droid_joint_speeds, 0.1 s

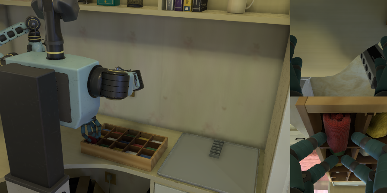R joints 76 -6 -112 91 80 -95 101, 297 11 85, 0 -43 -90, 100 1 0, 33, tips 19 -24 131, 19 25 131, -19 11 127, -19 -8 128. L joints 131 90 -99 130 -69 114 -46, 311 342 394, 0 0 -100, 0 -100 0, 112, tips 19 66 131, 19 -66 131, -19 -66 131, -19 66 131. Torso joints 762. Base. Camera -772 -703 808, 86 36 -37, 40 -92 3

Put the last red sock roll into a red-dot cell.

[0.00, 0.00, 0.00, 0.00, 0.00, 0.00, 0.00, 0.67, 0.000, -0.023, 0.002, 0.000, 0.024, 0.002, 0.000, 0.027, -0.003, 0.000, -0.026, 0.000, 0.00, 0.00, 0.00, 0.00, 0.00, 0.00, 0.00, 0.00, 0.000, 0.000, 0.000, 0.000, 0.000, 0.000, 0.000, 0.000, 0.000, 0.000, 0.000, 0.000, 0.000, 0.000, 0.000, 0.00]
